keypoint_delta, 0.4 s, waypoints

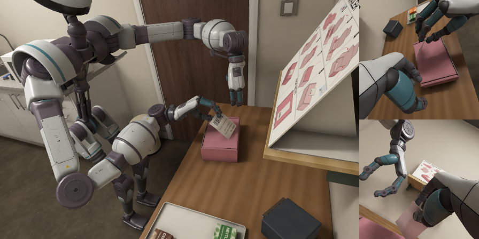R 63 558 784, 84 49 -22, 48 -87 -13, 14, tips 21 41 153, 30 76 155, 6 75 155. L 164 564 918, 0 95 31, 0 -31 95, 45, tips 21 -25 153, 30 -91 155, 6 -91 155. Base. Camera 1576, -9 58 81, 99 16 0

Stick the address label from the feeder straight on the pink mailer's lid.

R498503499503498502504497507t500499500i500500500m500500500 L500500500500499504500501496t500500500i500501500m500500500
